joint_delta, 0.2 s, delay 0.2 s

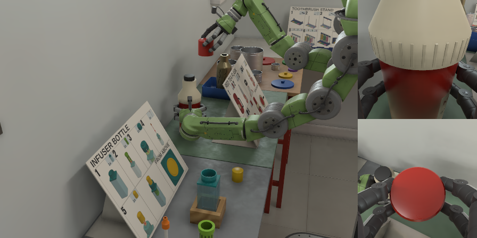R joints 11 2 79 59 71 -126 110, 634 -196 363, 62 32 -72, 46 -89 0, 53, tips 19 -34 146, 18 35 146, -18 35 146, -18 -34 146. L joints -4 20 23 37 104 -75 15, 667 -64 109, 36 -91 -18, -93 -37 0, 84, tips 18 51 147, 18 -49 146, -18 -49 146, -18 50 146. Torso joints 710. Base. Camera 158 1351 815, 33 -83 -45, -93 -36 -2

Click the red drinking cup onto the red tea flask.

R368522419526355601512486t500531489i500452479m500453479r500547479 L500499511480507500489485t500456491i498557479m498559479r498439480 T501 B500500500
